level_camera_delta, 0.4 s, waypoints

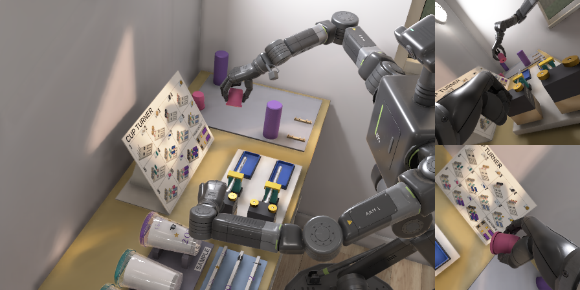R 117 1030 1528, -14 99 4, -99 -14 -2, 42, tips 15 17 125, 24 75 126, 7 74 126, -10 43 56, -22 42 51. L 70 1113 1106, 13 84 53, -13 55 -83, 0, tips 21 -44 80, 17 -51 125, 6 -43 75, -10 -40 67, -22 -39 60. Base. Camera 2029, 3 63 77, 100 -6 0

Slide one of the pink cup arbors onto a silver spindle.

R540530450464511500486t505543484i497477494m499478492r500499500l501498501 L502514502497499500500t500500500i500501499m500500501r500500501l500500501 B500500500
